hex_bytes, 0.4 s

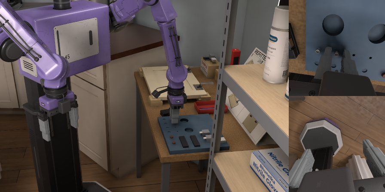R -258 568 915, 0 100 0, -67 0 -74, 94. L 132 730 1268, 0 100 0, 15 0 -99, 21. Base. Camera 1548, 0 44 90, 100 -1 0

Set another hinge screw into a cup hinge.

8008008008008008000007FF804811800800800C69800800800
